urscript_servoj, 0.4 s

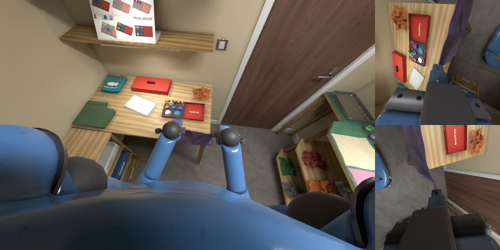R joints -19 -9 134 -9 -97 -74, 440 -128 285, 50 0 -87, 87 1 50, 2. L joints -24 -7 133 -12 -97 -70, 440 107 285, 50 0 -87, -87 -1 -50, 2. Torso joints 826. Base. Camera 97 9 936, 50 7 -86, 14 -99 0
servoj([-0.3378, -0.1501, 2.3345, -0.1636, -1.6860, -1.2999]) # right
rq_move(250) # right
servoj([-0.4140, -0.1301, 2.3141, -0.2036, -1.6935, -1.2247]) # left
rq_move(250) # left
set_torso([0.826])
set_base([0.000, 0.000, 0.0000])

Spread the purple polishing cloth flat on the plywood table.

servoj([-0.3453, -0.1820, 2.3208, -0.1635, -1.6597, -1.2869]) # right
rq_move(255) # right
servoj([-0.4250, -0.1618, 2.3013, -0.2024, -1.6699, -1.2163]) # left
rq_move(255) # left
set_base([0.000, 0.000, 0.0001])
